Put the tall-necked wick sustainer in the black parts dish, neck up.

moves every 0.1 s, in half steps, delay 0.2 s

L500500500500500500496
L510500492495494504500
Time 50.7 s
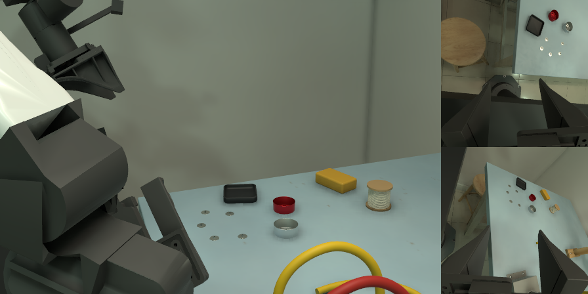C520 R480565374526545586588453498075 L452557481552584482541457419075

L526498481487482506493
L546498468481470512500
L566500459478464512493
L576508458479462515500
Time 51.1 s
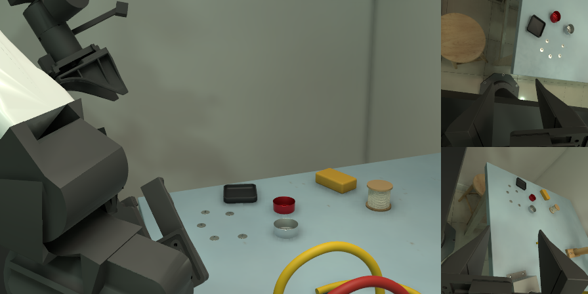C520 R480565374526545586588453498075 L455558479550584481547455424064

L578514459479462515492
L577516461479460515500
L578518459479460515493
L580520460480460516500
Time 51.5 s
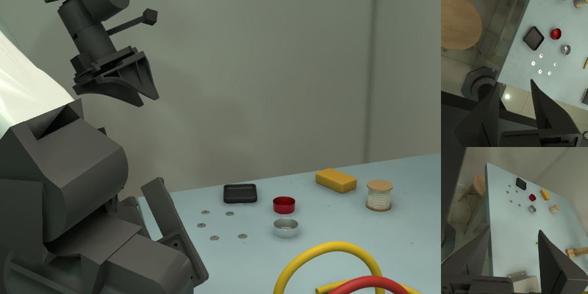C520 R480565374526545586588453498075 L468560471546587480566452442049

L577518461479460515493
L578520459479460515500
L577524457478460517493
L578530455479460518500
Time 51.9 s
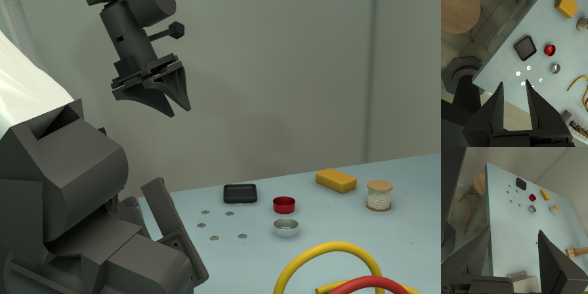C520 R480565374526545586588453498075 L482565464541589480582454466035

L577532457479460518493
L576532456478462517500
L576532456477462518492
L569536458478462519500
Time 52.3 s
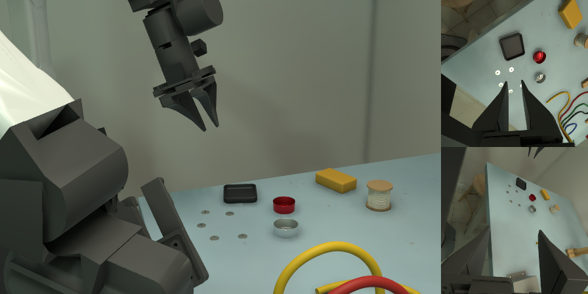C520 R480565374526545586588453498075 L496570456537590478592461492021

L561542460482462522500
L553548460482462524500
L553550458481462523500
L551550454480464520500
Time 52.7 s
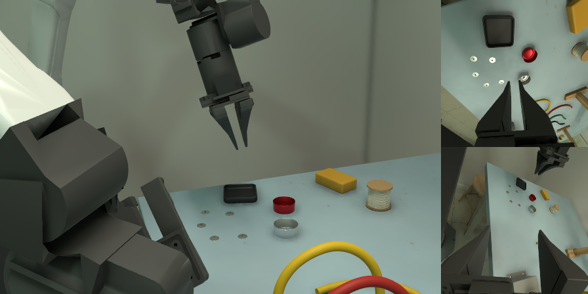C520 R480565374526545586588453498075 L510576449533591474594471519013

L546552453482464522503
L536550461482464522500
L529548466482464522495
L518536478483468520500
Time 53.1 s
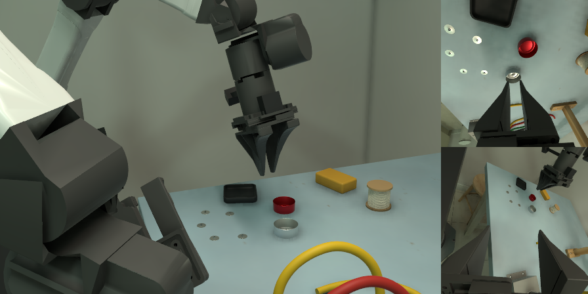C520 R480565374526545586588453498075 L520584441530590469589485544016

L515526488486474515500
L509516496491484511500
L504510498496492507500
hold
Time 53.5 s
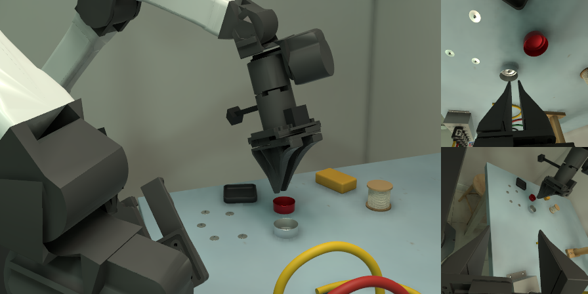C520 R480565374526545586588453498075 L524589437528589465580498560011

hold
L500512500
L502522485501500503500
L504534472503500499500
L506546464502502497500
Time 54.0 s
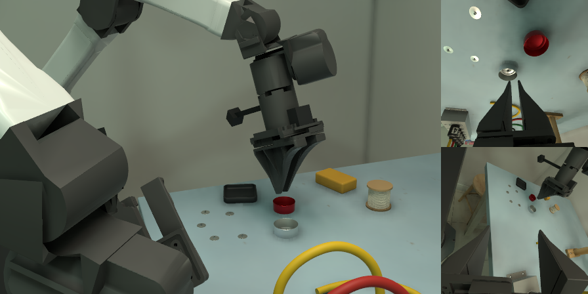C520 R480565374526545586588453498075 L525589437528589465579499561011

L506550461
L504546467503502499500
L504542479
L506530487503502499500
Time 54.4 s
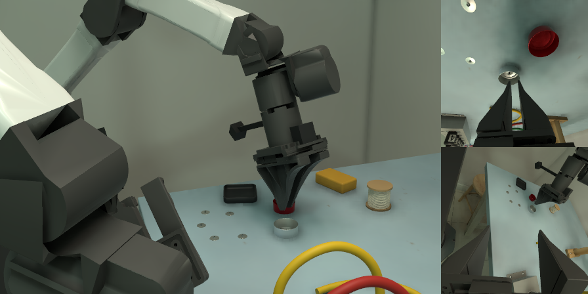C520 R480565374526545586588453498075 L526595431529589465580498560011

L505520492
hold
hold
hold
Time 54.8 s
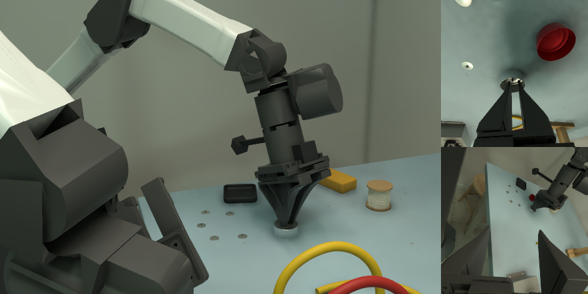C520 R480565374526545586588453498075 L526600429528590466580497560011

L499514494502500501500
L494518494504500505500
L494518494
L498514496
L498512496503500502500
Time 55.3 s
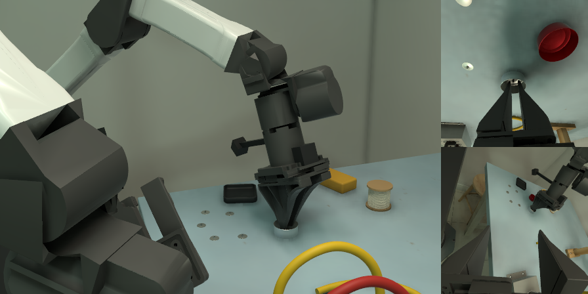C520 R480565374526545586588453498075 L525601429527590466580498560011

L499512494
L498512496
hold
hold
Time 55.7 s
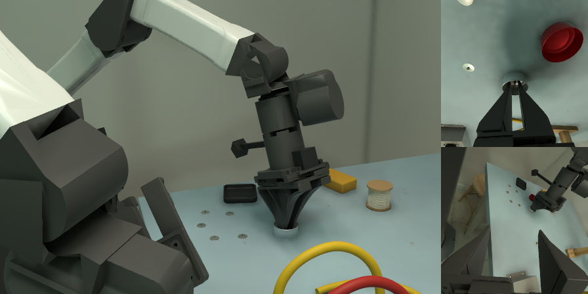C520 R480565374526545586588453498075 L525602428527591467581498559011

L496512500503498502495
hold
hold
L497512501502500504497
hold
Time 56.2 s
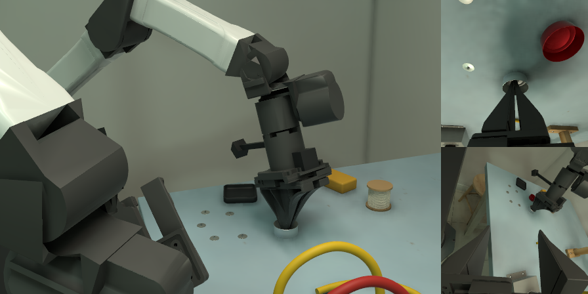C520 R480565374526545586588453498075 L525602428527591468580497560002

L497512498502500504504
L499494497498500499500
L506464494495500492500
L500440500494500491500
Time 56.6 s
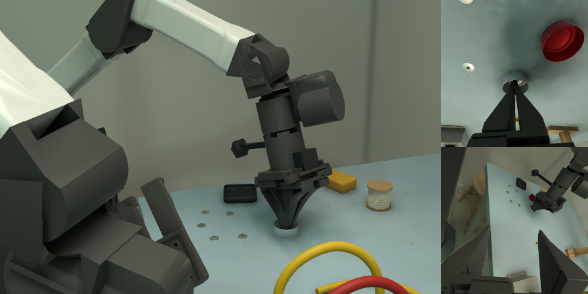C520 R480565374526545586588453498075 L525602428526591468580498559002

L488424516496498495500
L476422534497496498500
L468432558496490495500
L460452581496486495500
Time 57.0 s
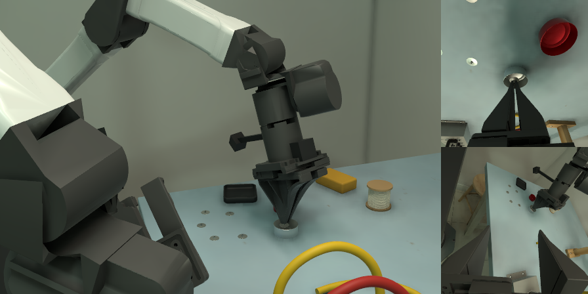C520 R480565374526545586588453498075 L524596429528590467580497560002

L452474595495486497500
L448492600497488498500
L446504601497488498500
L451510592497488498500
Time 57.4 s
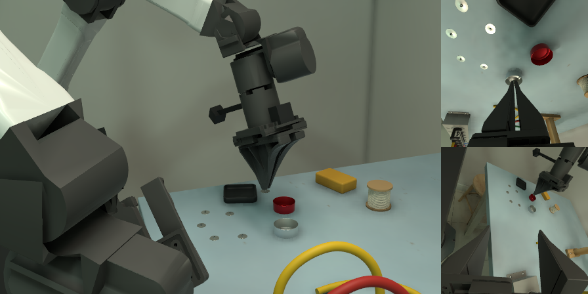C520 R480565374526545586588453498075 L518588442532589468576497565002

L458514585497488498500
L468524565498490499500
L480536542499492502500
L494534520499494502500
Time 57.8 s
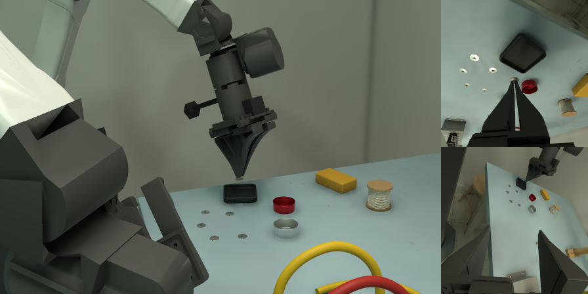C520 R480565374526545586588453498075 L508591460534589470570498572002

L510518504499496497500
L511512498
hold
hold
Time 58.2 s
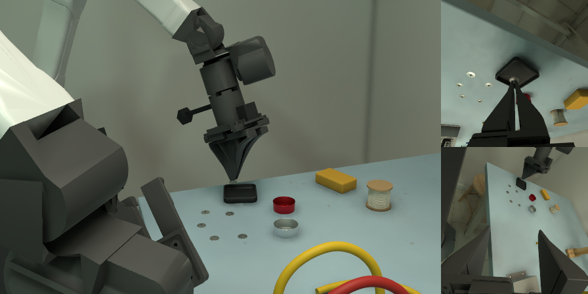C520 R480565374526545586588453498075 L506595465535589471567497574002

hold
L507516497
L512522496504500505500
L514526497
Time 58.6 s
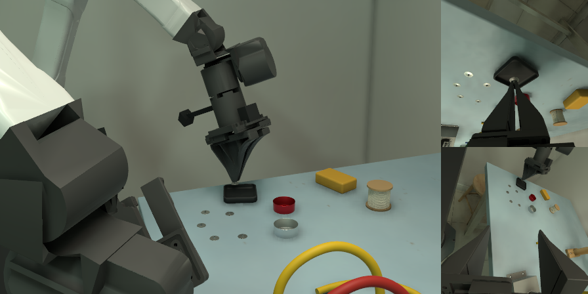C520 R480565374526545586588453498075 L507596465536589472566497575002

L515522495505500503500
L510516495
L511512493
L506508494502500501500
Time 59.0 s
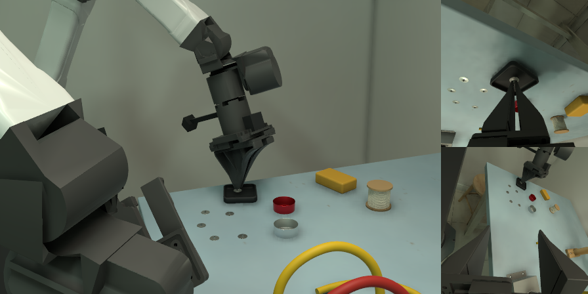C520 R480565374526545586588453498075 L508600465533591473567498575002

hold
hold
hold
L500504500
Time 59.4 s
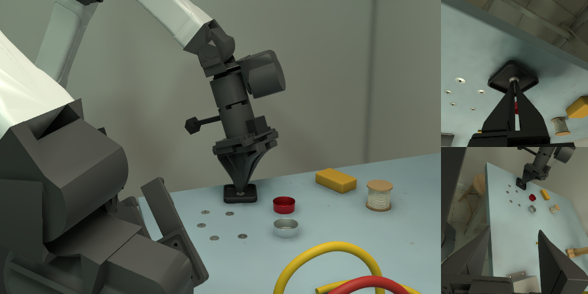C520 R480565374526545586588453498075 L509601464533591474567497574002

L497502501500500500507
hold
hold
hold
L497500501
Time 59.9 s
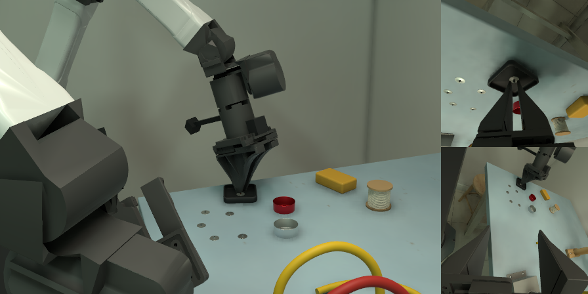C520 R480565374526545586588453498075 L509601464533591474567497574009

L502488501499500497500
L503472499499500494500
L501442503
L493412512498500496524
L478394519499502497500
L471392527499502497524
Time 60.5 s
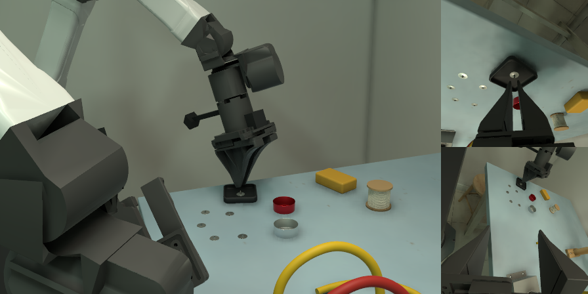C520 R480565374526545586588453498075 L509596465534590474567497575009

L472416525
L482444517
L492470509498500499500
L498482503
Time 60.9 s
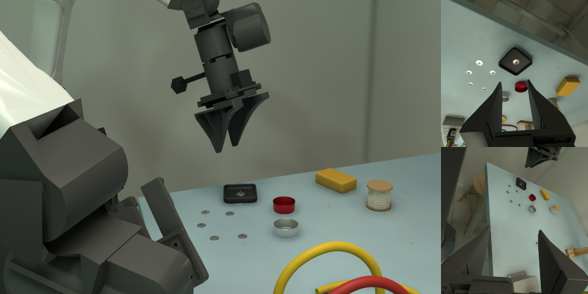C520 R480565374526545586588453498075 L503580469533591474567497574039

hold
hold
hold
hold
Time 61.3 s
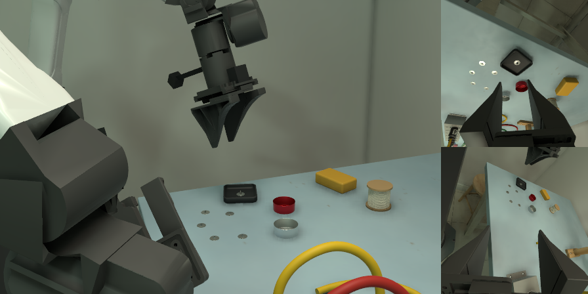C520 R480565374526545586588453498075 L502580470532591474567497574039

hold
hold
hold
hold
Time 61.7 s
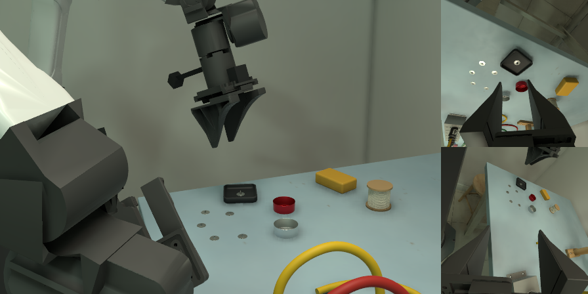C520 R480565374526545586588453498075 L502580470532591474567497574039

hold
hold
hold
hold
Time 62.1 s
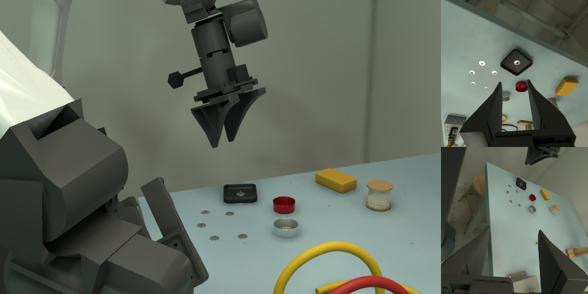C520 R480565374526545586588453498075 L502580470532591474567497574039

done
